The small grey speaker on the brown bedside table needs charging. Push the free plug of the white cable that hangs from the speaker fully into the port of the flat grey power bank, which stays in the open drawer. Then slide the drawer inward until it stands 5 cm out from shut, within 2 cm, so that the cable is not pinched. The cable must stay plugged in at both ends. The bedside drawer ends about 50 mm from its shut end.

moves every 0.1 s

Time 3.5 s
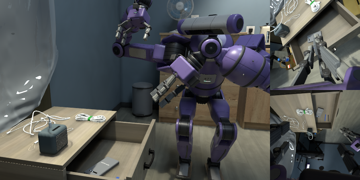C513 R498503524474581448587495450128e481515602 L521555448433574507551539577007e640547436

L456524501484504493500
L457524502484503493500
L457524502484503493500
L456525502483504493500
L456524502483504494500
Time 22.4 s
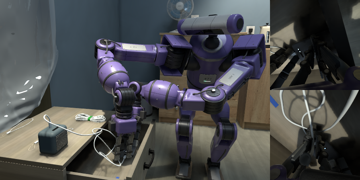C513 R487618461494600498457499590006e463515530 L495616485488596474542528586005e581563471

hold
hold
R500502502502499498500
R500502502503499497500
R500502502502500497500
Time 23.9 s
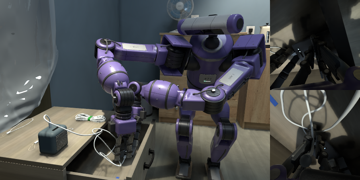C513 R488618461496600500456498590006e464514529 L495616485488596474542528586005e581563471

R500501500501500499510
R500501500501500500507
hold
hold
hold
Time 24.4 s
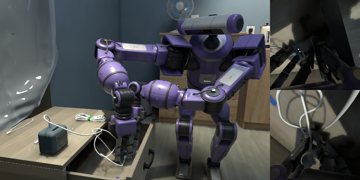C513 R488619461495600501456497590014e464514528 L495616485488596474542528586005e581563471

hold
R499501499
R499501498498501500500
R499502497497501500500
R499502497
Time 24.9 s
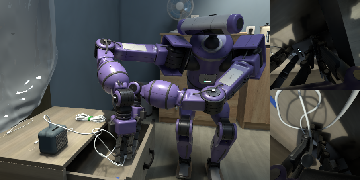C513 R487619461495600499457499590013e464514529 L495616485488596474542528586005e581563471

R499501498499500500500
hold
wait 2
R500501500500500500487
hold
hold
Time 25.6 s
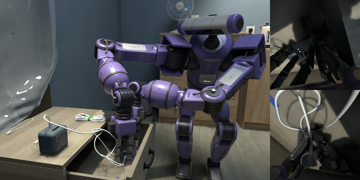C513 R487619460495600498457500590013e464514529 L495616485488596474542528586005e581563471

hold
hold
hold
hold
hold
R499501502501503499500
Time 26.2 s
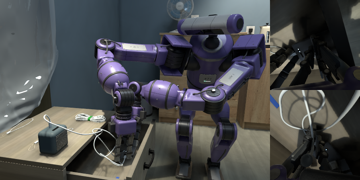C513 R487619460495600498457500590006e464514529 L495616485488596474542528586005e581563471

R499502503503506499500
R499502503504505499500
R500502504504502499500
R500502505504501499500
R500502506504501498500
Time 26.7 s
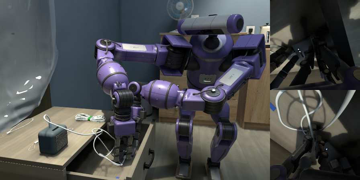C513 R487619460496600502463497593006e464515527 L495616485488596474542528586005e581563471

R500502506
R500503506503500497500
R500503506
R500503507503500498500
hold
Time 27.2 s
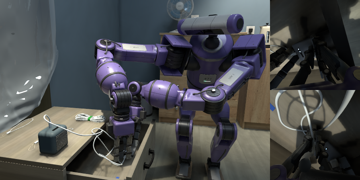C513 R487619461499600502463498593006e464515528 L495616485488596474542528586005e581563471

R501503507503500500500
hold
hold
hold
R501503506503500499500
R501503507503501499500
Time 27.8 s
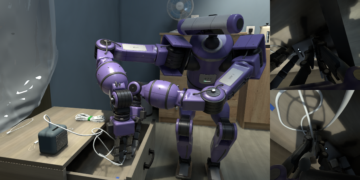C513 R487619461498600503464497593006e464515528 L495616485488596474542528586005e581563471

R501502508503501498500
hold
R501502507503500499500
R501502506503500501500
R501502506503500502500
